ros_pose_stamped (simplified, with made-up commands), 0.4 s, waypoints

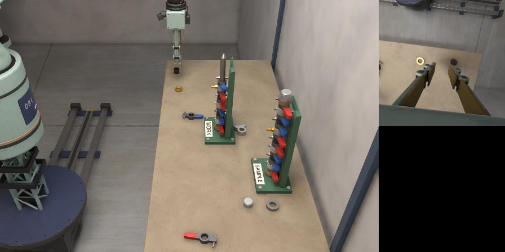R 698 416 117, 0 -2 -100, 2 100 -2, 45. Base. Camera 777 -1170 977, -1 78 -63, 100 1 -1
pose: {position: {x: 0.6980, y: 0.4156, z: 0.1175}, orientation: {x: -0.009, y: -1.000, z: 0.012, w: 0.000}}
gripper: {position: 0.0452}
base: {forward: 0.0000, left: 0.0000, turn_left: 0.000}

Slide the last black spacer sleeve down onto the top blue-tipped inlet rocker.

pose: {position: {x: 0.6853, y: 0.4665, z: 0.0693}, orientation: {x: 0.008, y: -1.000, z: 0.000, w: -0.002}}
base: {forward: 0.0000, left: -0.0001, turn_left: 0.000}
